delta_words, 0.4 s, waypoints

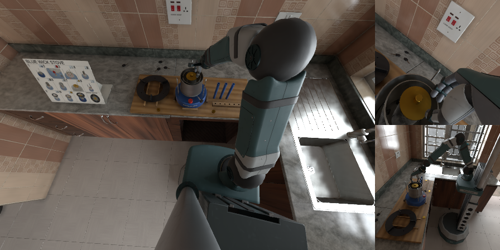R 59 580 590, -15 99 1, 0 -1 100, 25, tips 15 27 124, 24 66 125, 6 66 125. Base. Head 12 67. Camera 831, 0 92 39, 100 0 0

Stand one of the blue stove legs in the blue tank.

R right 95 down 12 away 9 tipaway 3 cw 18 tipleft 8 open 1t500500500i500500500m500500500 B500500500
